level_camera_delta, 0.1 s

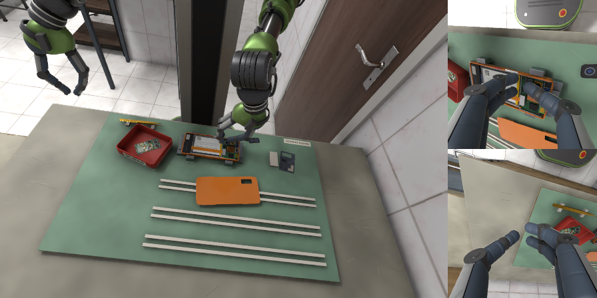R -335 407 434, 7 97 -25, 97 0 26, 8, tips 0 -13 145, 12 12 147, -12 12 147. L 73 497 383, -37 93 3, 92 37 -8, 7, tips 0 10 143, 12 -14 147, -12 -14 147. Base. Camera 1388, 10 82 57, 99 -13 0

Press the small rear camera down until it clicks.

R500500500t500500500i500500500m500500500 L503512503501500500506t500506503i500500500m500500500 B500500500
